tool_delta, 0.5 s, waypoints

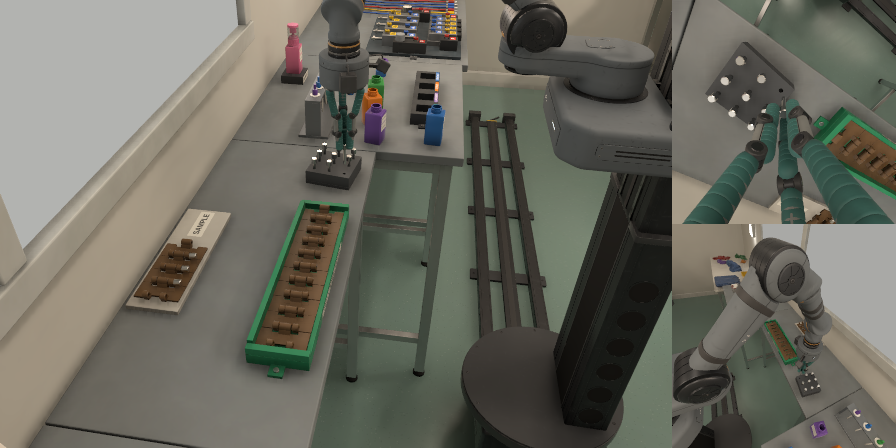R 21 605 1129, 2 100 1, 92 -1 -40, 10. Base. Camera 721, 0 59 81, 100 0 0

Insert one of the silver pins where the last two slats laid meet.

R373534501499550452490 B500500500
